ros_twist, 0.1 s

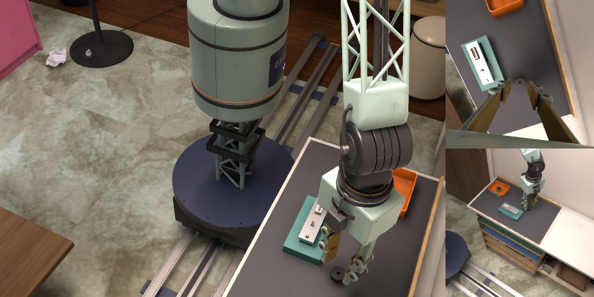R 507 -591 78, 0 0 -100, 89 -46 0, 48. Base. Camera 546 -1182 976, -31 62 -72, 90 44 -1

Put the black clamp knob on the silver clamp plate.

twist: {linear: {x: 0.000, y: 0.000, z: -0.022}, angular: {x: 0.00, y: 0.00, z: 0.00}}
gripper: {position: 0.048}
cmd_vel: {linear: {x: 0.000, y: 0.000}, angular: {z: 0.00}}
